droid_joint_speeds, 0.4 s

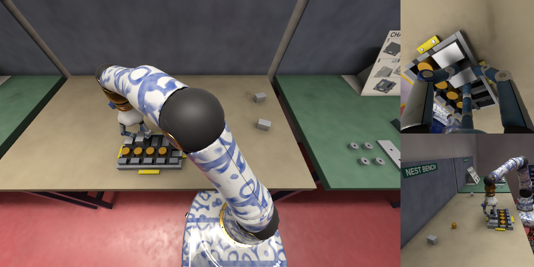R joints -62 28 -15 82 9 73 105, 359 396 919, -5 0 -100, 52 -85 -2, 31, tips 0 -25 146, 18 10 146, -22 12 146. Torso joints 402. Base. Head 0 55. Camera 12 151 1416, 57 0 -82, 0 -100 0

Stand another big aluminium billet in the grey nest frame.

[-0.03, -0.02, -0.01, 0.06, -0.04, -0.07, 0.03, 0.89, 0.000, 0.000, 0.000, 0.000, 0.000, 0.000, 0.000, 0.000, 0.000, 0.000, 0.000, 0.000, 0.000, 0.00, 0.00]
